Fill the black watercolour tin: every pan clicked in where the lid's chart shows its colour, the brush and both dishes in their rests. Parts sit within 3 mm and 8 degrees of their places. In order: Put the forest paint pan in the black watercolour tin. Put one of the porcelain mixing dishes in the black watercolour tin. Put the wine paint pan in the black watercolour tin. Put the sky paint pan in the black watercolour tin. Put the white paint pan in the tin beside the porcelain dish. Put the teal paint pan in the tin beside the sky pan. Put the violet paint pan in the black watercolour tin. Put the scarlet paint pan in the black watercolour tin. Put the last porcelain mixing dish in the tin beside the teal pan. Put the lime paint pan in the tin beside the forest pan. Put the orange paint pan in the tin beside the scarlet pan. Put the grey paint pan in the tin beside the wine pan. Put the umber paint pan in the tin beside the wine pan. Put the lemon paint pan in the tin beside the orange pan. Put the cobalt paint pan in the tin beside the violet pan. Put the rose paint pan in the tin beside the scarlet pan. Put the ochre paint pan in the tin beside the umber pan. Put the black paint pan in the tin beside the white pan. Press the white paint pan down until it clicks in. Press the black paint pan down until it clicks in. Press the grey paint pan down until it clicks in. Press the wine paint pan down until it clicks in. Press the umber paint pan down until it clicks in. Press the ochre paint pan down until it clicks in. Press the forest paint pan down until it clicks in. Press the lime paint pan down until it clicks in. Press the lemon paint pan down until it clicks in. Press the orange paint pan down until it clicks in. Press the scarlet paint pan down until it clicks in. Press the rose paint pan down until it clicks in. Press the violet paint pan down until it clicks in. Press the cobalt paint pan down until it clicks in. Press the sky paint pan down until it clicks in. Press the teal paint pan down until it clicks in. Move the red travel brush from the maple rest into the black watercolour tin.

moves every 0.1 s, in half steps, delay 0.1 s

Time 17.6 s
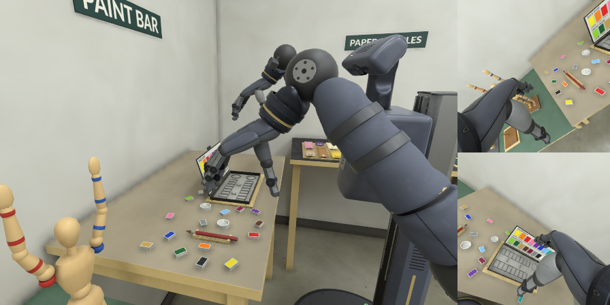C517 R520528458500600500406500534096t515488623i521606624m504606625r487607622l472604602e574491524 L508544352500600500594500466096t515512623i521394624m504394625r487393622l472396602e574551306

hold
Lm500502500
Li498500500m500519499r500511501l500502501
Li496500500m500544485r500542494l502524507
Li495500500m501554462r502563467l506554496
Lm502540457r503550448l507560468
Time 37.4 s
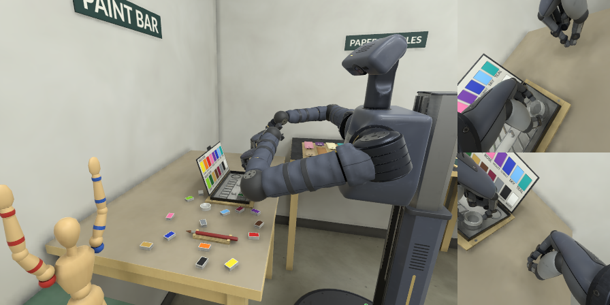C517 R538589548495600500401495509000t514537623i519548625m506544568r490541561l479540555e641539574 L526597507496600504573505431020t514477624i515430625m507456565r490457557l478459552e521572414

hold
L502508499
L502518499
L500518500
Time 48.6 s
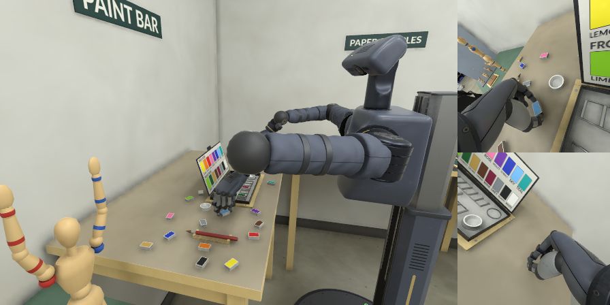C517 R538589548495600500401495509000t514537623i519548625m506544568r490541561l479540555e641538574 L497602430496600497580505560017t515476624i515431625m506457574r490460566l478461560e512533370

Lt500496500i500505500
Lt500497499i500504499
Lt501493498i501507498m500500497r500500497l501500498
L500494500
Rt501504499 L501486502500502500500t500492498i501508498m500500497r500500497l501500497e502478503
L502472511500506500500t500492499m500500497r500500497l501500497e504460514
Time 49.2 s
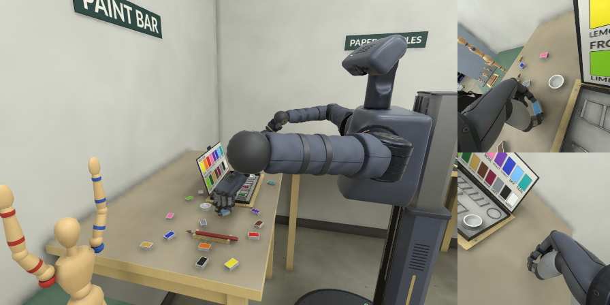C517 R538589548495600500401495509000t514537623i519548625m506544568r490541561l479540555e641538574 L497601430496600497580505560015t515475624i515434625m506457572r490460564l479461558e512533370

L502462527500512500500m500500497r500500497e504460521
Rt500504499 L507468557500524500500m500500497r500500497l500500498
L512480587500536500500
L511490609500544500500m500500497r500499498l500499498
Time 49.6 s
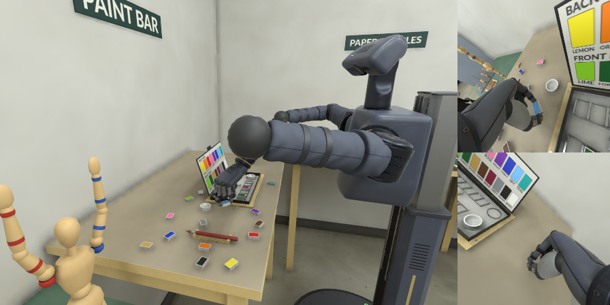C517 R538589548495600500401495509000t514537623i519548625m506544568r490541561l479540555e641538574 L498595436496600497586505551014t515475624i515434625m507457569r490460561l479461555e512526374

L512496622500550500500e498494577
L514500625500552500500e503494581
L516500624501552502500m500499498r500499499l500499499e503512573
L515504623503552501500e504520563
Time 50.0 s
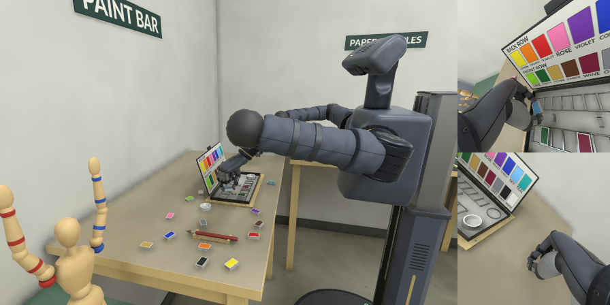C517 R538589548495600500401495509000t514537623i519548625m506544568r490541561l479540555e640538574 L500593462495600498598505517014t515475624i515434625m507457566r490459559l479460553e512524391

L513506616502550499500e507516561
L510510595503542501500r499499499e508514551
L508514570503530501500
L503512538503516501500
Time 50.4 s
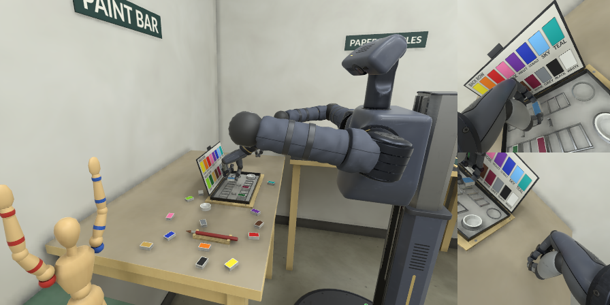C517 R538589548495600500401495509000t514537623i519548625m506544568r490541561l479540555e640538574 L503595487495600500598505481015t515475624i515434625m507456564r490458558l478459553e513528405

L500508514502506499500
L499506503500502500500
hold
hold
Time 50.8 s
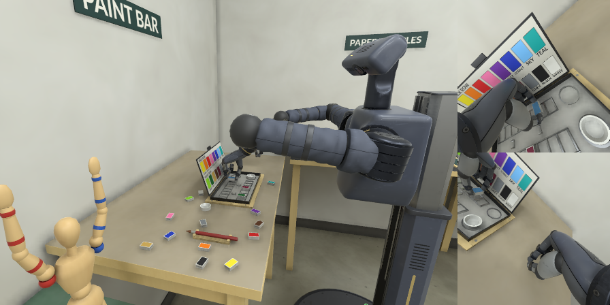C517 R538589548495600500401495509000t514537623i519548625m506544568r490541561l479540555e641538574 L504597493495600501596505474015t515475624i515434625m507456564r490458557l478459552e514530408

hold
hold
L502508499502502499500
L502518499500504500500
L500520500500504500500
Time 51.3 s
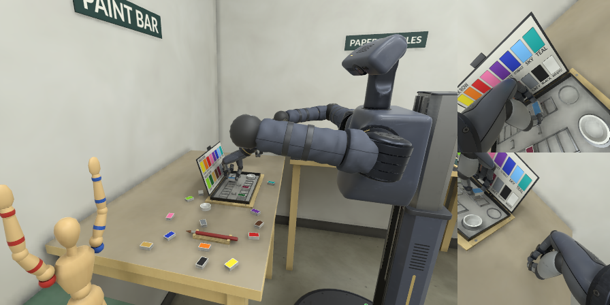C517 R538589548495600500401495509000t514537623i519548625m506544568r490541561l479540555e641538574 L504598493495600502596505473015t515475624i515434625m507456564r490458557l478459552e513530408

L500514500
L499508498
hold
hold
